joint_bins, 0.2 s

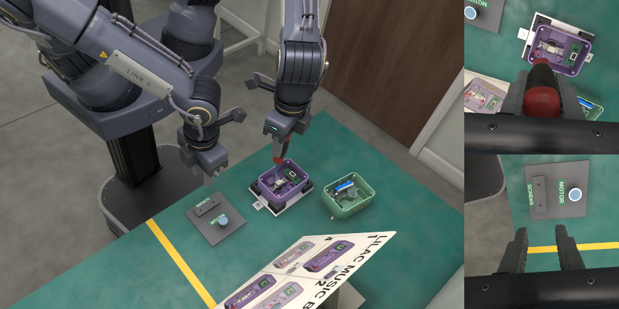R joints 8 33 20 110 -41 50 -42, 430 -175 962, -1 0 -100, 99 -16 -1, 30. L joints -11 57 31 72 -45 74 -123, 526 -25 1009, 0 0 -100, -8 100 0, 29. Torso joints 578. Base. Camera 769 -506 1624, -39 49 -78, 75 66 4

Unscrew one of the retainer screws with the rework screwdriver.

128 128 128 128 128 128 128 70 136 134 146 126 114 137 42 0 127 128 128 128
